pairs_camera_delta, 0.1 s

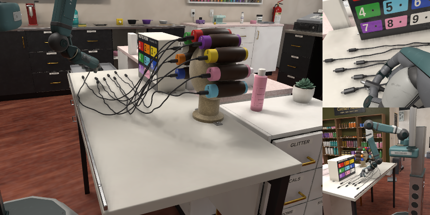R -331 -175 1276, -17 36 92, 97 20 11, 1, tips 19 34 107, 19 55 110, 6 45 63. Camera 370, 2 -93 -36

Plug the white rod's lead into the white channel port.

position x=+31 y=+9 z=-15 rotation rx=+0.2 ry=+6.1 rz=+7.7 grip=-1 thumb thumb_x=+1 thumb_y=+11 thumb_z=-6 index index_x=+3 index_y=-15 index_z=-10 middle middle_x=+0 middle_y=+0 middle_z=+0
